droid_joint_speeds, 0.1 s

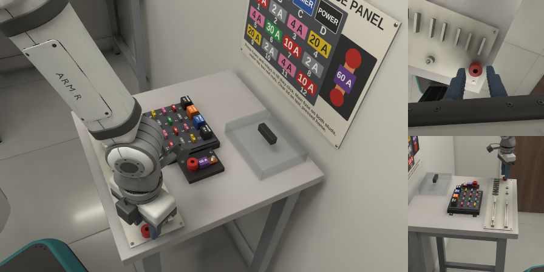R joints 50 29 127 1 24 -56, 329 -315 34, 0 0 -100, 10 -100 0, 33. Torso joints 485. Camera 153 -598 626, 51 46 -73, 70 -71 5

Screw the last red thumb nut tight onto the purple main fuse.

[0.00, 0.06, 0.05, -0.06, -0.18, 0.04, 0.90, 0.000]
